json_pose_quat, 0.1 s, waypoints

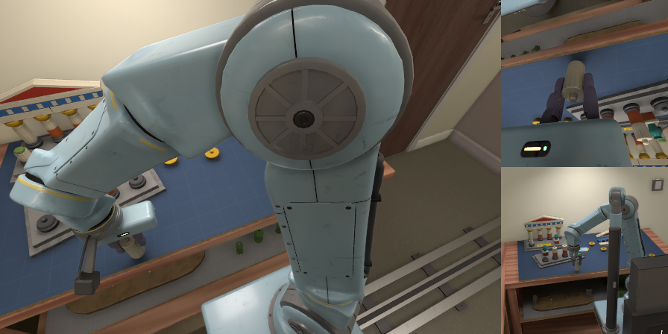R 278 303 65, 0 0 -100, 1 100 0, 27. Base. Camera 12 154 505, 61 -25 -75, -39 -92 0
{"arm": {"position": [0.278, 0.303, 0.065], "rotation": [0.001, -0.003, -1.000, -0.001], "gripper": 0.027}, "base": [0.000, 0.000, 0.000]}

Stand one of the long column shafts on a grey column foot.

{"arm": {"position": [0.297, 0.327, 0.092], "rotation": [0.001, 0.001, -1.000, 0.000], "gripper": 0.015}}
